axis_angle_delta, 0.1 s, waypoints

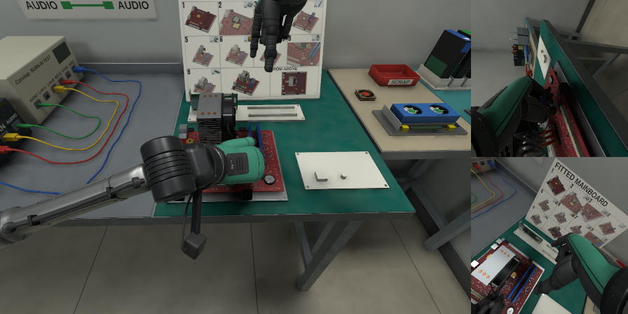R 642 -61 213, -20 14 -97, 97 17 -18, 67, tips 15 -8 124, 15 103 125, 6 44 74, -10 41 66, -21 39 60. L 504 -17 40, 67 8 -74, -12 99 0, 0, tips 15 -36 125, 16 -57 125, 7 -44 66, -10 -41 58, -21 -40 53. Base. Camera 191 -2 402, 70 -2 -72, -2 -100 1

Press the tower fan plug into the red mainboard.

right position: 0.0 0.1 0.0; gripper: 6.8; thumb: 0.1 -0.1 0.0; index: 0.0 0.0 0.0; middle: 0.0 0.0 0.0; ring: 0.0 0.0 -0.1; little: -0.1 0.0 -0.1
left position: 0.0 0.0 0.4; gripper: 0.0; thumb: 0.2 -1.8 -0.7; index: 0.3 1.6 -0.6; middle: 0.0 -0.1 -0.3; ring: -0.1 -0.3 -0.2; little: 0.0 -0.1 -0.2
base: 0.0 0.0 0.0
